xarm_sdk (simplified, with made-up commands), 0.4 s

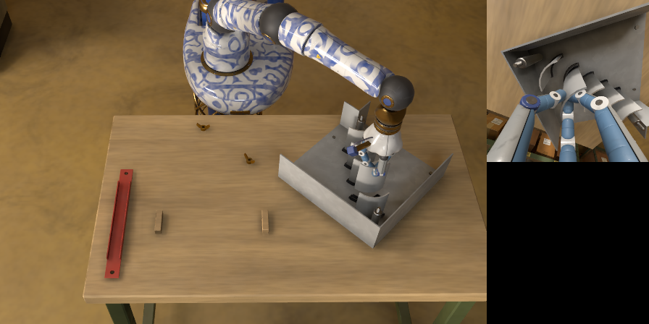R 558 360 1006, 2 0 -100, -100 2 -2, 0, tips 0 -11 146, 6 3 146, -5 3 146. Base. Camera 1424 13 2141, -62 2 -79, 2 100 1
arm.set_servo_cartesian([558.2, 359.6, 1005.9, -178.7, 0.1, -91.4])
arm.set_gripper_position(1)
arm.move_thumb(0.0, -11.3, 146.2)
arm.move_index(5.7, 3.5, 145.8)
arm.move_middle(-5.4, 3.4, 146.2)
base.move(0.0, 0.0, 0.0)

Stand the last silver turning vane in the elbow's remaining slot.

arm.set_servo_cartesian([558.5, 362.3, 983.3, -178.6, 0.7, -90.7])
arm.set_gripper_position(0)
arm.move_thumb(0.0, 0.0, 140.0)
arm.move_index(-8.0, -4.6, 136.3)
arm.move_middle(8.7, -5.6, 136.8)
base.move(0.1, 0.1, 0.0)
